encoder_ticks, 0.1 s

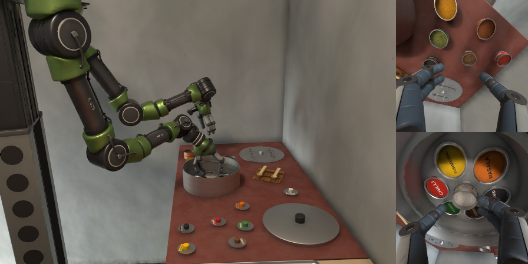R joints -36 10 86 -42 -66 -102, 561 42 867, 26 14 -95, -86 49 -16, 59, tips 0 -38 146, 12 37 147, -12 37 147. L joints 0 23 86 -46 -102 -89, 625 314 963, 17 10 -98, -18 98 7, 65, tips 0 42 145, 12 -41 147, -12 -40 146. Torso joints 691. Base. Camera 196 -1204 1448, 23 92 -30, 97 -26 -3
1634,2161,3030,1569,1300,885,59,0,-38,146,12,37,147,-12,37,147,2048,2308,3029,1520,883,1036,65,0,42,145,12,-41,147,-12,-40,146,691,0,0,2048

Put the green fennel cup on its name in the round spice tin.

1661,2173,3120,1602,1218,804,35,0,-26,146,12,25,147,-12,25,147,2038,2296,3033,1523,897,1033,65,0,42,146,12,-41,146,-12,-41,146,691,0,0,2048
